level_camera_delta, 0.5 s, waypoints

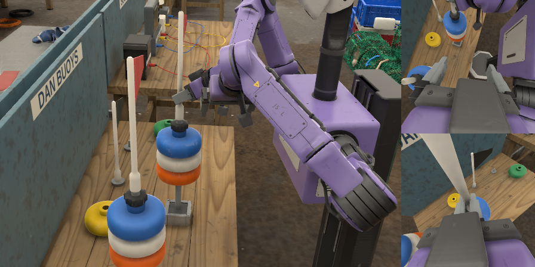R -42 581 1259, -67 59 44, 54 0 84, 13. L 76 481 988, -6 78 63, 100 0 9, 94. Base. Camera 1027, 2 48 87, 100 -3 0

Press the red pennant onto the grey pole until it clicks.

R499506500500500499488 L499500500500500500500 B500500500
